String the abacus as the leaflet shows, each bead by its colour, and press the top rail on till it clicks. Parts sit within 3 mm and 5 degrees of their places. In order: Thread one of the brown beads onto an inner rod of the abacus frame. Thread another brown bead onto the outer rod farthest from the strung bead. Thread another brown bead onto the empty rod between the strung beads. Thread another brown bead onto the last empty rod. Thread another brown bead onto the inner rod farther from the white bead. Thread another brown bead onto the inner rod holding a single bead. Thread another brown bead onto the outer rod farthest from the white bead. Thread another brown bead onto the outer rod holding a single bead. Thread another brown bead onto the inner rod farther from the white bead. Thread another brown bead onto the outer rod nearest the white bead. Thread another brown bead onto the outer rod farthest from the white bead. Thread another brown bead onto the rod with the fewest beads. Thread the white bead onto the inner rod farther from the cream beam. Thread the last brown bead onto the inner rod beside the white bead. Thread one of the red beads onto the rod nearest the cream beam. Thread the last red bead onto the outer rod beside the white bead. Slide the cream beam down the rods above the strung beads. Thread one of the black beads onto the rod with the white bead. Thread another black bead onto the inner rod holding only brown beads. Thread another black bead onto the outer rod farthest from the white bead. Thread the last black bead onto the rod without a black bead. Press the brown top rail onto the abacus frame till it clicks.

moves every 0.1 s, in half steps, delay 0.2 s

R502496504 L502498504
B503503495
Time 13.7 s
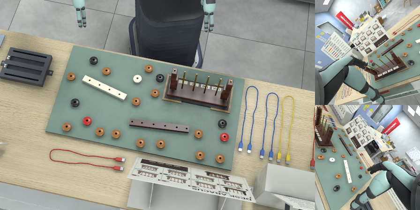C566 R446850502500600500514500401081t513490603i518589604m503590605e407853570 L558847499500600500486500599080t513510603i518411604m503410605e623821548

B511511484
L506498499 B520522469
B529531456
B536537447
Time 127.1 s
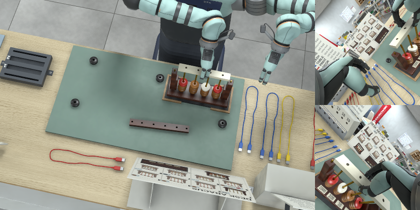C566 R560874458500600501480501402021t513522604i518556605m503556605e494827507 L613867453500600500534500594049t513492604i518430605m503430605e680850512

hold
hold
L498496503
hold
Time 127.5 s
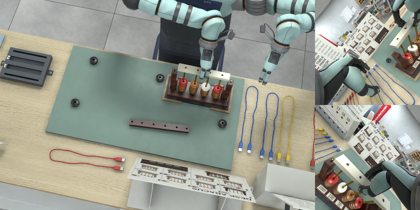C566 R560874458500600500480501402021t513522604i518556605m503556605e494827507 L613867453500600500534500594049t513492604i518430605m503430605e680850512

R498498503
R496508502
R496518502498500499500
R498516503
R498510503
R498508503
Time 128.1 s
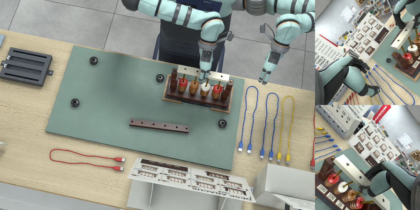C566 R559877458501600500480500402021t513522604i518556605m503556605e493828507 L613867453500600500534500594049t513492604i518430605m503430605e680850512

R498508503
R498506503
R499506502
hold
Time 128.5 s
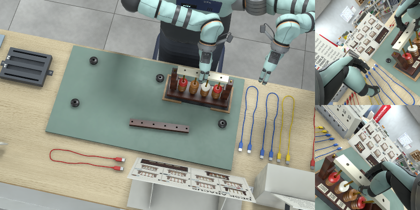C566 R559880458500600500480500402021t513522604i518556605m503556605e493829506 L613867453500600500534500594049t513492604i518430605m503430605e680850512

hold
hold
R498508503
R498520503
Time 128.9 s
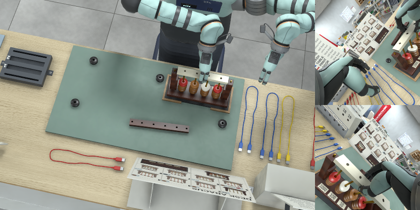C566 R559881458500600500480500402021t513522604i518555605m503556605e493829506 L613867453500600500534500594049t513492604i518430605m503430605e680850512

R498530503
R498538503
R498536503
R499530502
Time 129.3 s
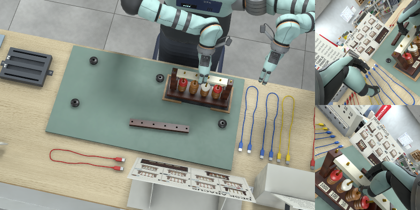C566 R559886458500600500480500402021t513522604i518555605m503556605e493831505 L613867453500600500534500594049t513492604i518430605m503430605e680850512

R499520502
R498512503
R498504503
hold
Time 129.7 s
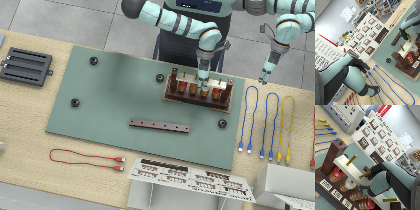C566 R559893458500600500480500402021t513522604i518555605m503556605e493834502 L613867453500600500534500594049t513492604i518430605m503430605e680850512

hold
R499498502t501513497i500492498m500496499
Rt500504499i500497499m500499499
R498498503t500499500i500501500m500501500
Rt500499500i500501500m500501500
R498494503t500498500i500502500m500502500
R499488502t500498500i500502500m500503500
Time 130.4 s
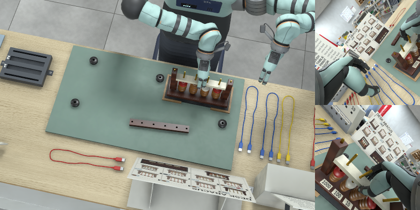C566 R559894458501600500480500402023t513521605i518556605m503557605e493834502 L613867453500600500534500594049t513492604i518430605m503430605e680850512

R499472502t500495500i500506500m500506500
R498454503t500490500i500511500m500510500 L495496504
R488430504t500490500i500511500m500510500 L476498510
R473414500 L451500514
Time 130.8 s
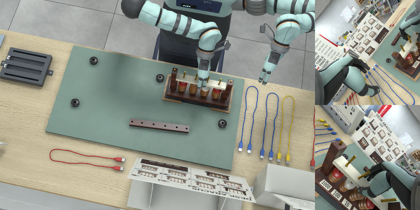C566 R559891457501600500480500402029t513518605i518559605m503560605e493833503 L613867453500600500534500594049t513492604i518430605m503430605e680850512

R443432497500498500500 L423500519
R414460493500496500500 L401502523
R398482492500496500500 L392504524500502500500
R395494492 L392506524e432472440
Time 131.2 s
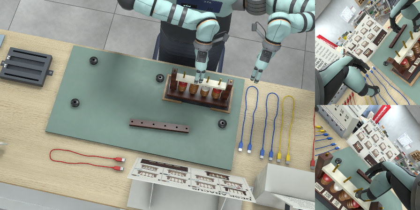C566 R553876457501600500480500402049t513509605i518570605m503570605e487828508 L603868456500600500534500594049t513492604i518430605m503430605e675849505

R398502492500498500500e416536519 L396504527
R400508493500496503500 L399504529
R400518493500496503500 L396504527
R401524491 L394502525499502502500
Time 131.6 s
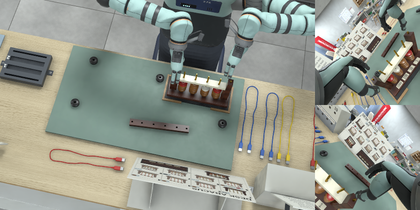C566 R531875455501600499483500401049t513508605i518570605m503570605e467832513 L580870461501600500535500594049t513492604i518430605m503430605e660842492

R403532492500498500500 L396504527
R407536493500496500500 L398506526
R407538493500496500500 L398504526499502502500
R410540493502496501500 L397504525
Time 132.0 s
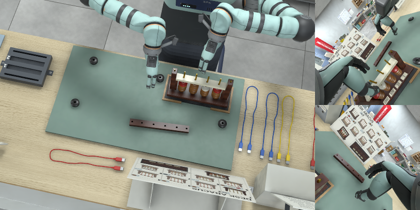C566 R509881453501600499486500401049t513508605i518570605m503570605e451841521 L556871466501600500536500593049t513492604i518430605m503430605e639836484

R410540493 L399512525
R408540491499498502500 L405524524500502503500
R410540493499496502500 L420548520
R411540494500496500500 L438570515
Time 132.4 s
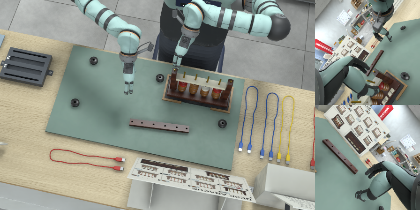C566 R488890451501600500489500401049t513508605i518570605m503570605e440850530 L533874472501600500536500593049t513492604i518430605m503430605e616832482

R413538492 L465588507499502502500e458554476
R411538491499498502500 L488600504e478564469
R411540491499496502500 L500604503
R411540491 L503600502
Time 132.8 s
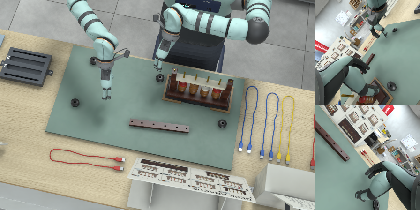C566 R467900449501600500491500400049t513508605i518570605m503570605e434857538 L519889475501600500537500593049t513492604i518430605m503430605e601839480

R410540493500498500500 L503584502
R413538495500496500500 L503562502
R427530495 L503532502500502500500
R449520496499498502500
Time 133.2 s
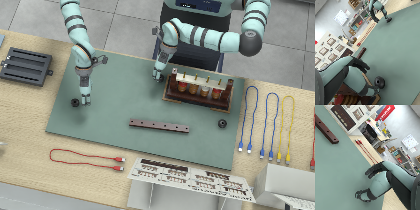C566 R447909446501600500494500400049t513508605i518570605m503570605e432861542 L518911475500600500537500593049t513492604i518430605m503430605e597851475

R474508499
hold
R503496502
hold
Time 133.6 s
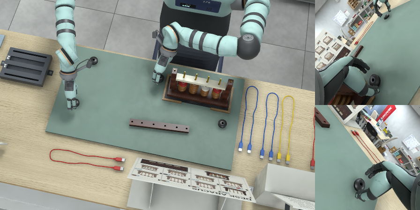C566 R434915445501600500496500400049t513508605i518570605m503570605e431864542 L518915475501600500538500592049t513492604i518430605m503430605e597853474

hold
hold
R504496501 L504496501
R507494500 L506498499
L504498501
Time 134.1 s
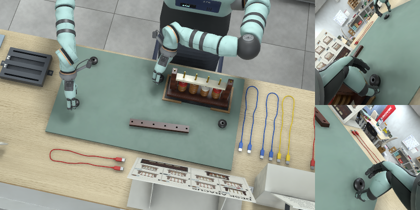C566 R434915445500600500496500400049t513508605i518570605m503570605e431864542 L519915475501600500538500592049t513492604i518430605m503430605e597853474

hold
R503496502
Re501498491
hold
hold
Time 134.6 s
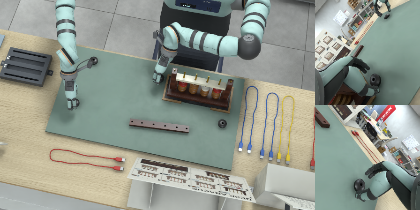C566 R435915445500600500496500400049t513508605i518570605m503570605e431864542 L519915475501600500538500592049t513492604i518430605m503430605e597853474

L504512501t500496500i500504500m500503500
L503526500t500494500i500506500m500505500
L503524500
L502514501t500495500i500505500m500505500
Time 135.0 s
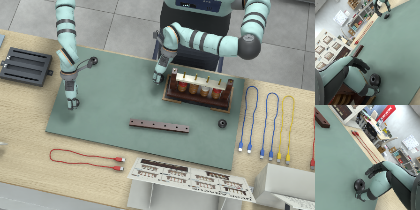C566 R435915445500600500496500400049t513508605i518570605m503570605e431864542 L519916475501600500538500592048t513491604i518430605m503430605e597854474

Li500505500m500505500
L503498502t499496500m500505500
Li500504500m500505500
Lt500497500i500504500m500505500
